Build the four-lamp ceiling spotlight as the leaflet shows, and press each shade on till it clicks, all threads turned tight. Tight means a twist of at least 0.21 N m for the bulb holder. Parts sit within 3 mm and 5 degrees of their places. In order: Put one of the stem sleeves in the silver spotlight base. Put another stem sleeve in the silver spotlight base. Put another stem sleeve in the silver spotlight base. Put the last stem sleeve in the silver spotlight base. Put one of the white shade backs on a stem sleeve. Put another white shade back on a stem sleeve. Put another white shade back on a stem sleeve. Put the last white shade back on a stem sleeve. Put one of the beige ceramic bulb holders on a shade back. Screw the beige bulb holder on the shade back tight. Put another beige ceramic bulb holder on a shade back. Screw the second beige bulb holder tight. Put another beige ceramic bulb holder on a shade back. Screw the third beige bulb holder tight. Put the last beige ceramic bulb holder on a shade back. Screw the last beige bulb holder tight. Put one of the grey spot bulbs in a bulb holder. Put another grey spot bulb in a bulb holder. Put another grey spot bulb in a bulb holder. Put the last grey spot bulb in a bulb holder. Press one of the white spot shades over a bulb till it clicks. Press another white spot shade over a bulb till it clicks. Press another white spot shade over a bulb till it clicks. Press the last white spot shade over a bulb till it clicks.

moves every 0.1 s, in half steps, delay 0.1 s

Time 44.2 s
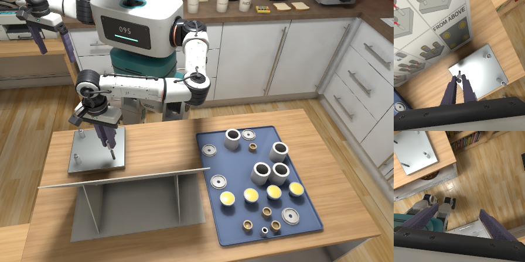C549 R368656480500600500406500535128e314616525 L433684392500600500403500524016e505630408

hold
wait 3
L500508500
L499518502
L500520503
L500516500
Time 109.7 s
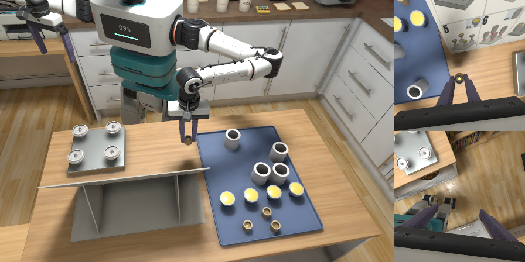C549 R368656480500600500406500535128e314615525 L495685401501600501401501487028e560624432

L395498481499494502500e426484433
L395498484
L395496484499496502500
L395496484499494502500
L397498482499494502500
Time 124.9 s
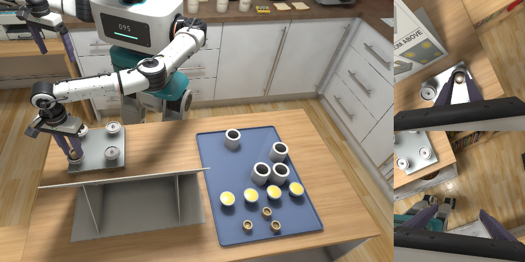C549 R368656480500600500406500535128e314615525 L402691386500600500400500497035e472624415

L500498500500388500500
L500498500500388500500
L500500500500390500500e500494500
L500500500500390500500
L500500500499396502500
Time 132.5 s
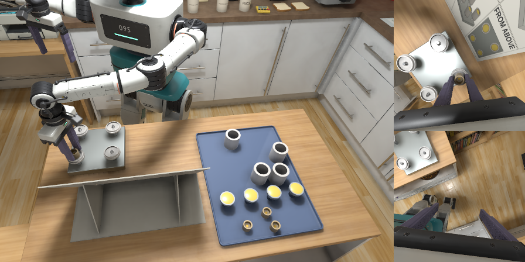C549 R368656480500600500406500535128e314615525 L402691386500600500489500401035e472623415

hold
L500500500500500500485
hold
hold
hold
hold
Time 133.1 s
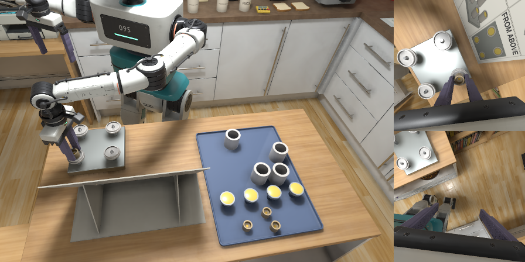C549 R368656480500600500406500535128e314615525 L402691386500600500490500400028e472624415

hold
L500500500500508500500
L500500500500546500490
L500500500500588500500
L500500500500606500500e503500500
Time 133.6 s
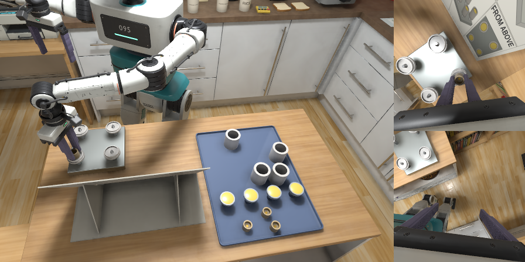C549 R368656480500600500406500535128e314615525 L402691386500600500457500410028e472624415

L500502500500608500500
L500502500502608501500
L500502500502610501500e503496500
L500502500500610500500
L500502500500608500500
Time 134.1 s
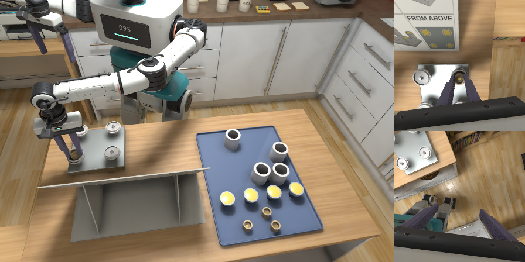C549 R368656480500600500406500535128e314615525 L403691386500600500401500489028e472624415

L500502500500608500500
L498502499500610500500
L498504499500610500500e502500501
L498504499500610500500
L498504499500610500500
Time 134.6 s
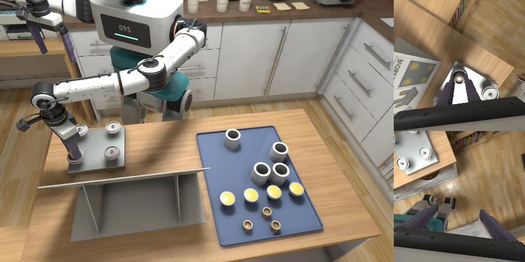C549 R368656480500600500406500535128e314615525 L403691386500600500440500580028e472625415

L498504499500608500500
L498504499500608500500e500502500
L498504499500610500500
L499504502500610500500
L499506502500608500500e503500500
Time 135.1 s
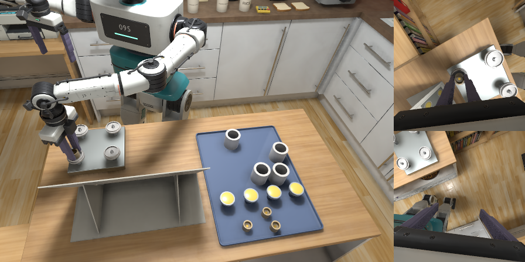C549 R368656480500600500406500535128e314615525 L403691386500600500537500593028e472626415

L499506502500610500500
L499506502500602500500
L499506502500564500500
L499506502500524500500
hold
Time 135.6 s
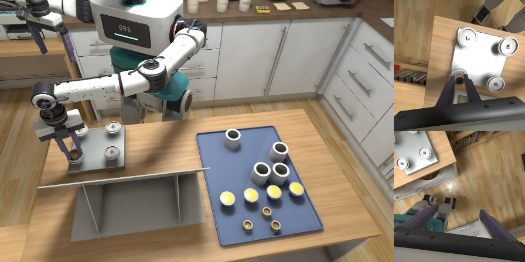C549 R368656480500600500406500535128e314615525 L402692386500600499587500549028e472626414

hold
L500506500502502501517
hold
hold
hold
hold
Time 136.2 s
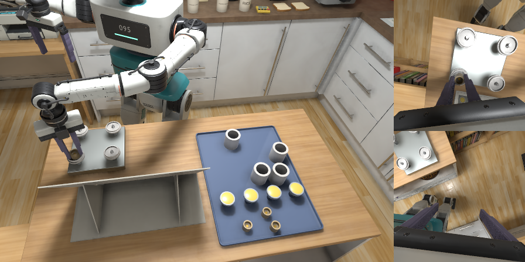C549 R368656480500600500406500535128e314615525 L403692386500600500588500548036e472626414

hold
L500496500
L506480500
L516464500500498500500
L543460502503488500500e550474485
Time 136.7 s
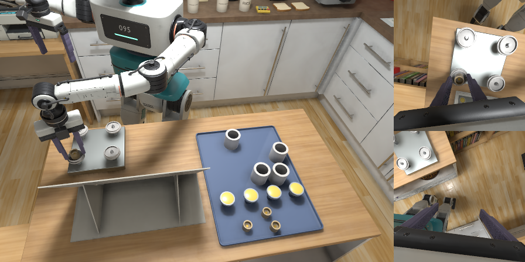C549 R368656480500600500406500535128e314615525 L403690386500600500588500548045e474624414

L569468506504478501500
L590480506506470502500
L597492507509466505500
L600500507508464507500
L601502508506462505500e615502499
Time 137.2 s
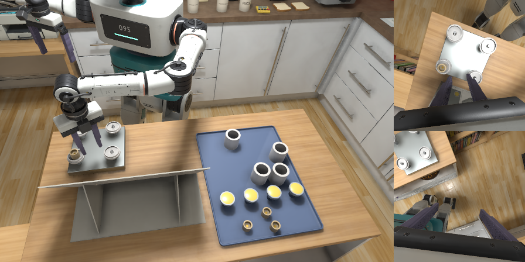C549 R368656480500600500406500535128e314615525 L424683387496600504574501568045e502623408

L600502510507462504500
L598502508508464507500
L600504507508464507500
L600502507506464505500
L598500505505464507500
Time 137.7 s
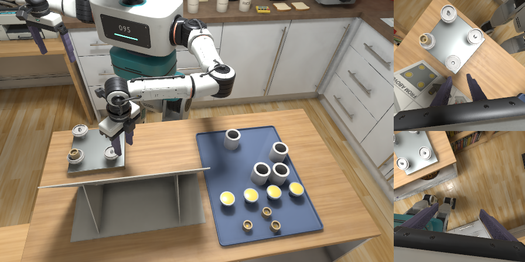C549 R368656480500600500406500535128e314615525 L451684389488599506546501589045e532625413

L597500504505464507500e599502551
L598502505505464507500
L598502505503466505500
L600502504502466507500
L598500500502464507500
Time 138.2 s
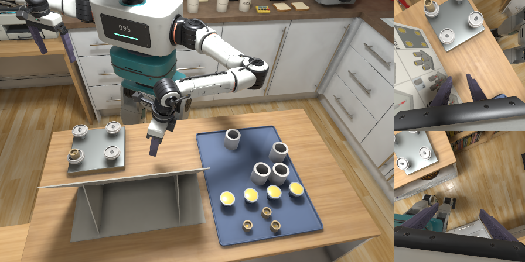C549 R368656480500600500406500535128e314615525 L478684390479598503514500599045e558627430

L598500497502464507500
L599502490499464507500
L596502480499464507500
L596500472499466507500
L592500461499466507500
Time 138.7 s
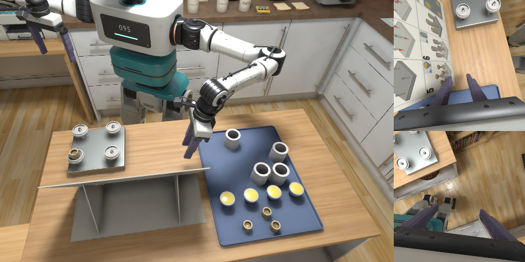C549 R368656480500600500406500535128e314615525 L505684387472596494479500598045e573627449

L587502451498464506500
L582502439498464506500
L576500431498464506500
L568500421495464506500
L562500416493464505500
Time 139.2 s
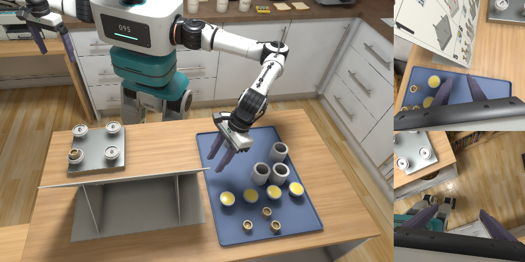C549 R368656480500600500406500535128e314615525 L527684371469593483448499586045e574628452

L556500411493464505500
L553500408493464505500
L551500407492464503500
Re501500498 L550502408492464503500e473496455
L546508413492464503500
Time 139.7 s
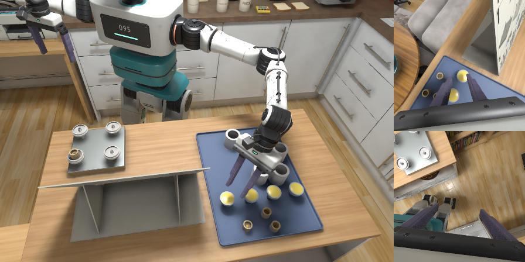C549 R368656480500600500406500535128e314615525 L542685346473591468423499564045e568628442

L542512420493468502500
L529524445496480499500
L515526468
L506518487
hold
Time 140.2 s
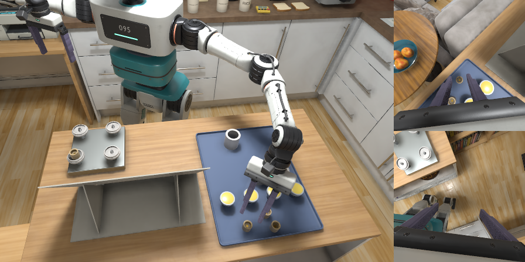C549 R368656480500600500406500535128e314615525 L551690332478589460412500548045e562629434

hold
hold
hold
L498518499
L497538500
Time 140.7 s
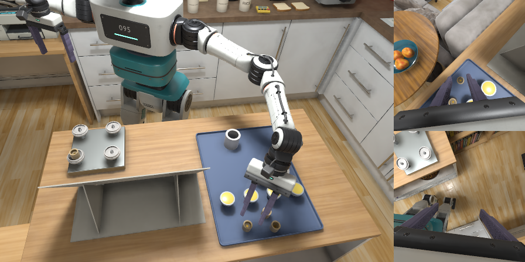C549 R368656480500600500406500535128e314615525 L551690331478589460412501548045e562630434

L497554500
L500560500
L500552500
L500536500499500502500
L502516501
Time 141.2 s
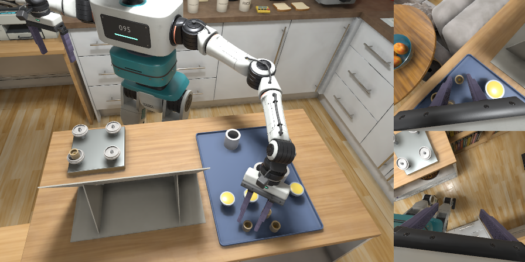C549 R368656480500600500406500535128e314615525 L550704331478589460412500548045e561634433

L502504501
hold
L500500500500500500473
hold
hold
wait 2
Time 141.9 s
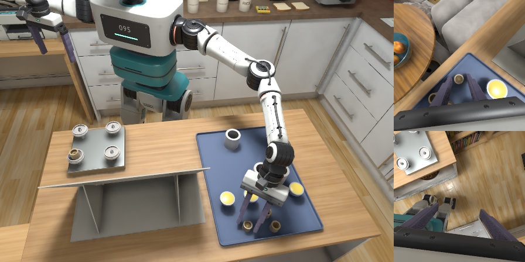C549 R368656480500600500406500535128e314615525 L550705331478589459412500548028e561634433

hold
hold
hold
L500482500
L499460502
L492436509
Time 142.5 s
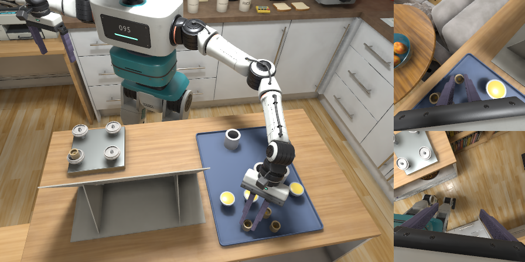C549 R368656480500600500406500535128e314615525 L550701332478589459412500548028e562633434

L483422520
L473420537
L461428554
L450448568
L442470579
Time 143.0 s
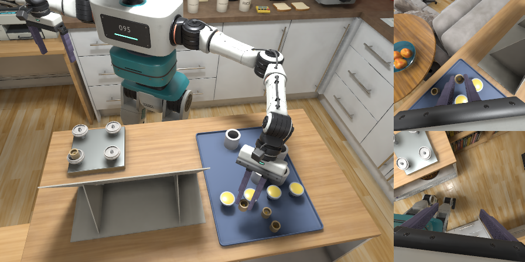C549 R368656480500600500406500535128e314615525 L542682343479588459412501548028e570628445

L438486584
L437496586
L437502586
L434504586
L431502583
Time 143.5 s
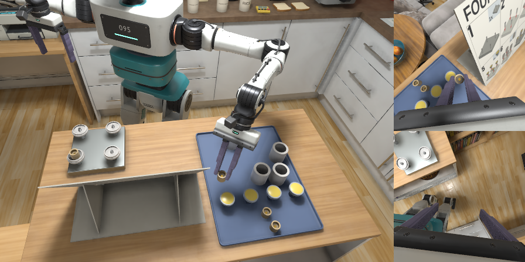C549 R368656480500600500406500535128e314615525 L525680366478588458412501548028e577627459

L429502582e508504525
L426504576e505506512
L422504572
L415502564
L411502561
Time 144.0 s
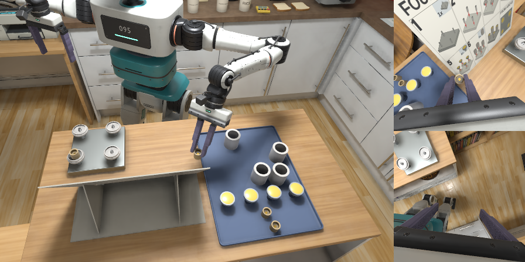C549 R368656480500600500406500535128e314616525 L505680386478588459412501548028e578628462

L409502554
L407502547e471498430
Re499496504 L404502541e458494414
L401502536e442494402
L400500527e427494398
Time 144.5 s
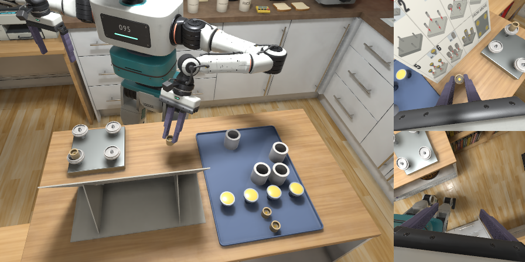C549 R368656480500600500406500535128e314615525 L480681399478589459412501548028e568627441

L397500525
L397500522502502501500
L396500519
L396502519
L396502519e381492439
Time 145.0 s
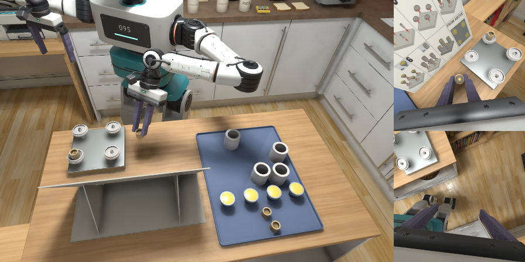C549 R368656480500600500406500535128e314615525 L451681405478589460413500548028e540626416

L397500522e380488452
L395498521
L398500520
L398502520
L398502520
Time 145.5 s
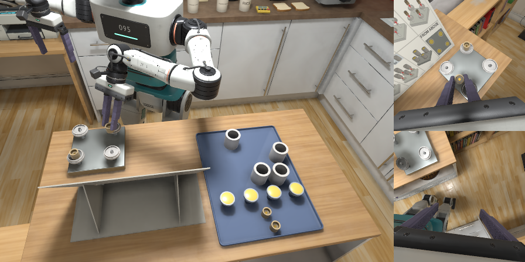C549 R368656480500600500406500535128e314615525 L423681411478589460413500548028e507625408

L398502520e397494503
L403502517
L413504515
L436508513
L458510509
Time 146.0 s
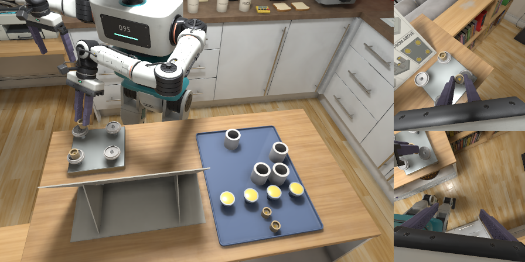C549 R368656480500600500406500535128e314615525 L399683416478589460413501548028e482625411

L480506501
hold
hold
L502500501
hold
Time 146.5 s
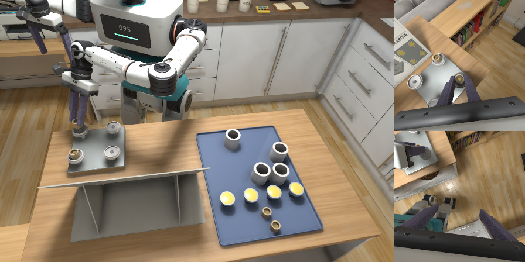C549 R368656480500600500406500535128e314615525 L397684416477589460413500549028e480626411

L500500500500498500500
hold
hold
L500508500
L500514497
L500516497
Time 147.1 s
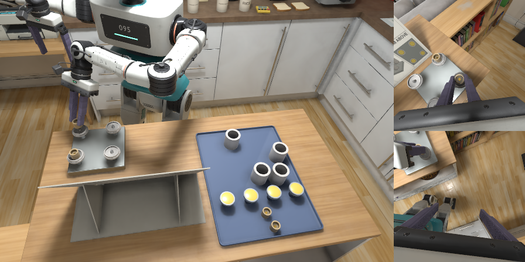C549 R368656480500600500406500535128e314615525 L397685416478589460412500548028e480626411

L498514499
L500512500
L500512500
L500510500
L500506500
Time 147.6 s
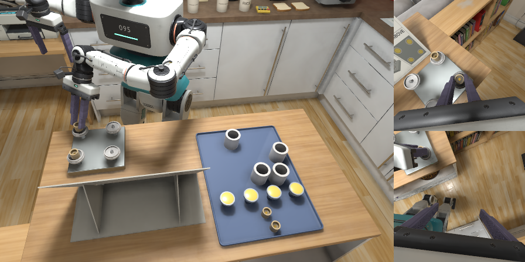C549 R368656480500600500406500535128e314615525 L397688416478589460412500548028e480628411

hold
hold
L500504500500500500514
hold
hold
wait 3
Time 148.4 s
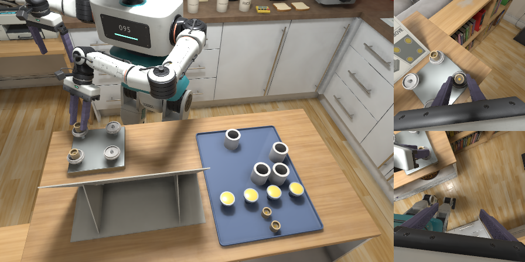C549 R368656480500600500406500535128e314615525 L397689416478589460412500548042e480629411

L500500500505500497500
L500502500516500490500
L500502500526500485500
L500502500529500485500e486496504
L502502501529500485500
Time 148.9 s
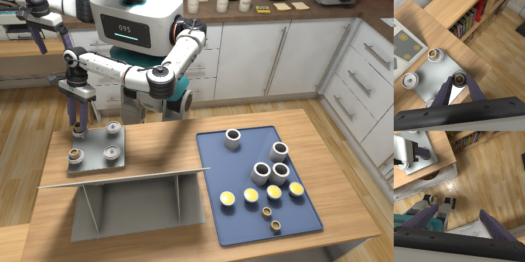C549 R368656480500600500406500535128e314615525 L397690416487596475412500548042e478629412

L500500503527500487500
L500502503529500485500
L499502502529500485500
L502502501522478490493
L502500501508440497500
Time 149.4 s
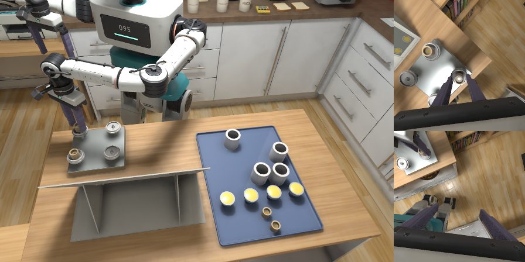C549 R368656480500600500406500535128e314615525 L397690417500600500409500542042e472630414

L500500500501414498500e496500502
L500500500500406500500
L500500497500406500500
L501500498500404500500e501498498
L500500500500404500500
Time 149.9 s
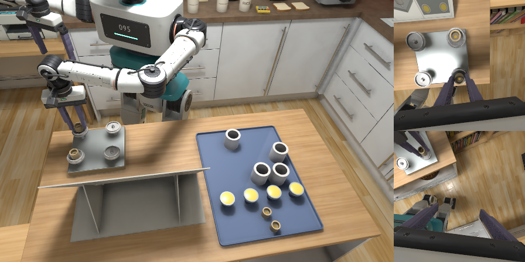C549 R368656480500600500406500535128e314615525 L397690417500600501409500459035e472630415

L500498500498404499500
L500500500500426500500
L500502500500464500500
L500500500
hold
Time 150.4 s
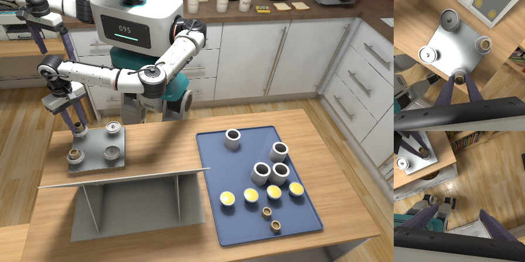C549 R368656480500600500406500535128e314615525 L397690417500600500442501419035e471631415

L500500500499502502485
L500500500
L500500500500500500500
hold
L500500500500524500500
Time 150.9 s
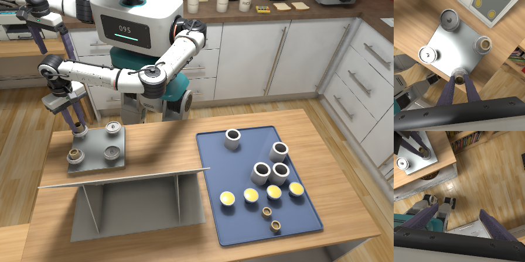C549 R368656480500600500406500535128e314615525 L397690417500600500441500419028e472631415

L500502500500566500500
L500504500500596500500
L500504500500606500500e497494500
Re498502499 L500504500500608500500
L500504500500606500500
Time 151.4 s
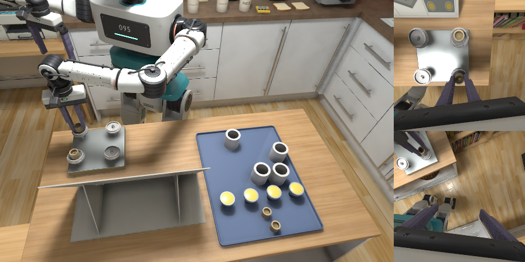C549 R368656480500600500406500535128e314615525 L397690417500600500401500489028e472630415

L500504500500606500500
L500504500500608500500e501492498
L500504500500608500500
L500504500500606500500
L500504500500606500500
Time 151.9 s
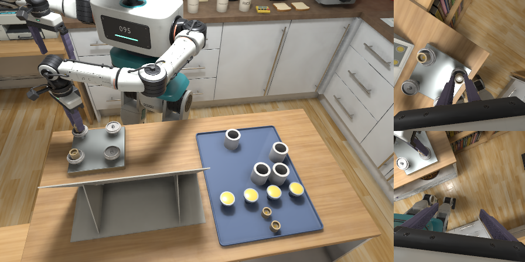C549 R368656480500600500406500535128e314616525 L397690417500600500437500578028e472630414

L500504500500606500500
L500504500500606500500e500494500
L500504500500608500500
L500504500500608500500
L500504500500606500500
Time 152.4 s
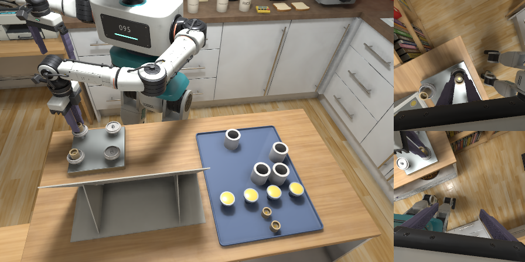C549 R368656480500600500406500535128e314616525 L397690417500600500532500595028e472629415

L500504500500606500500
L500504500500608500500e501492498
L500504500500608500500
L501504498500606500500
L501504498500606500500
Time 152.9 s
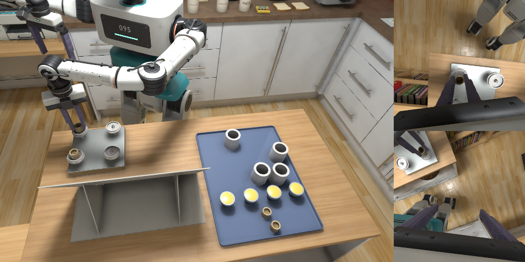C549 R368656480500600500406500535128e314616525 L397690417500600500597500524028e472628415

L500504500500606500500
L500504500500606500500
L500504500500608500500e501496498
L500504500500608500500
L498504499500606500500
